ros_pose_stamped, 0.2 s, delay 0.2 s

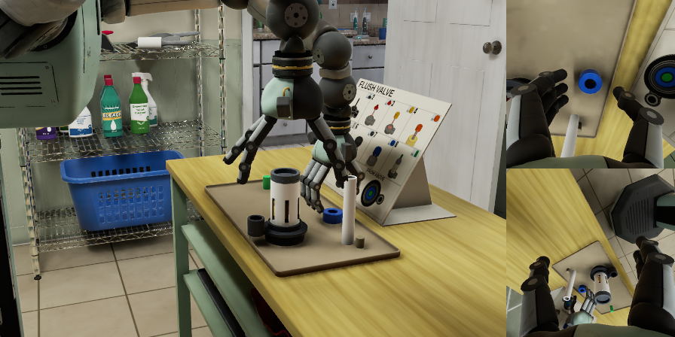R 441 -167 210, 1 0 -100, -97 26 -1, 126, tips 0 -75 145, 23 74 146, 0 74 147, -23 103 129. L 590 118 54, 0 1 -100, 97 26 1, 71, tips 0 45 145, 23 -43 146, 0 -43 147, -23 -43 146. Base. Camera 269 -998 469, 13 95 -29, 99 -13 -1
right_pose: {position: {x: 0.4413, y: -0.1668, z: 0.2099}, orientation: {x: -0.608, y: 0.794, z: -0.004, w: 0.004}}
right_gripper: {position: 0.1261}
right_thumb: {thumb_x: 0.0000, thumb_y: -0.0754, thumb_z: 0.1450}
right_index: {index_x: 0.0230, index_y: 0.0738, index_z: 0.1465}
right_middle: {middle_x: 0.0000, middle_y: 0.0744, middle_z: 0.1468}
right_ring: {ring_x: -0.0230, ring_y: 0.1025, ring_z: 0.1291}
left_pose: {position: {x: 0.5903, y: 0.1182, z: 0.0544}, orientation: {x: -0.610, y: -0.793, z: -0.004, w: 0.000}}
left_gripper: {position: 0.0706}
left_thumb: {thumb_x: 0.0000, thumb_y: 0.0448, thumb_z: 0.1449}
left_index: {index_x: 0.0230, index_y: -0.0430, index_z: 0.1463}
left_middle: {middle_x: 0.0000, middle_y: -0.0435, middle_z: 0.1466}
left_ring: {ring_x: -0.0230, ring_y: -0.0433, ring_z: 0.1465}
base: {forward: 0.0000, left: 0.0000, turn_left: 0.000}

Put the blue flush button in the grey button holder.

right_pose: {position: {x: 0.4415, y: -0.1667, z: 0.2098}, orientation: {x: -0.608, y: 0.794, z: -0.004, w: 0.003}}
right_thumb: {thumb_x: 0.0000, thumb_y: -0.0755, thumb_z: 0.1453}
right_index: {index_x: 0.0230, index_y: 0.0740, index_z: 0.1461}
right_middle: {middle_x: 0.0000, middle_y: 0.0743, middle_z: 0.1469}
right_ring: {ring_x: -0.0230, ring_y: 0.1031, ring_z: 0.1291}
left_pose: {position: {x: 0.5898, y: 0.1170, z: 0.0333}, orientation: {x: -0.610, y: -0.793, z: -0.004, w: 0.000}}
left_gripper: {position: 0.0495}
left_thumb: {thumb_x: 0.0000, thumb_y: 0.0327, thumb_z: 0.1449}
left_index: {index_x: 0.0230, index_y: -0.0307, index_z: 0.1463}
left_middle: {middle_x: 0.0000, middle_y: -0.0310, middle_z: 0.1466}
left_ring: {ring_x: -0.0230, ring_y: -0.0309, ring_z: 0.1465}
